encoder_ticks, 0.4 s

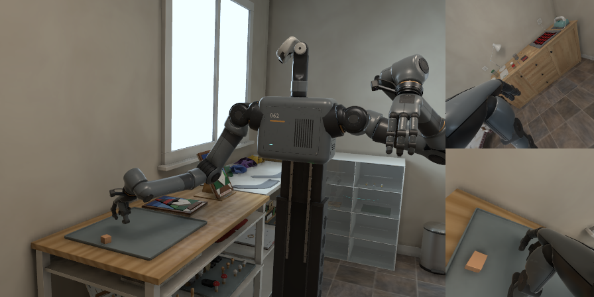R joints 0 28 12 83 -9 -98 101, 382 -609 69, 0 0 -100, -47 -88 0, 28, tips 17 16 108, 27 76 109, 6 44 75, -13 40 67. L joints 11 73 23 129 74 -97 34, 480 371 477, 0 0 -100, -100 0 0, 96, tips 17 13 122, 29 -106 123, 6 -107 125, -18 -107 121. Torso joints 785. Base. Camera 1516 394 603, -89 -43 -15, -44 90 3
2052,2367,2188,2990,1945,933,3200,28,17,16,108,27,76,109,6,44,75,-13,40,67,2178,2877,2311,3515,2890,939,2430,96,17,13,122,29,-106,123,6,-107,125,-18,-107,121,785,0,0,2048

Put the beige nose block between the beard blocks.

2139,2381,2134,2887,1950,986,3189,28,17,15,108,26,77,108,6,44,75,-13,40,67,2179,2877,2312,3515,2892,937,2431,96,17,13,122,29,-106,123,6,-107,125,-18,-107,121,784,0,0,2048
